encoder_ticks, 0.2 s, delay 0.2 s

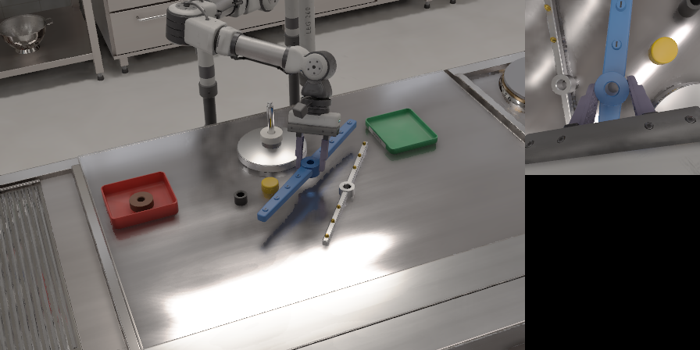R joints 42 100 -93 99 -106 81 82, 843 35 52, 39 -16 -91, -37 -93 1, 42. Torso joints 637. Camera 2325 -223 1152, -80 8 -60, 13 99 -4
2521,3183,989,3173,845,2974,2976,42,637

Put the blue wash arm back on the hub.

2553,3266,1067,3213,938,3100,3130,30,637
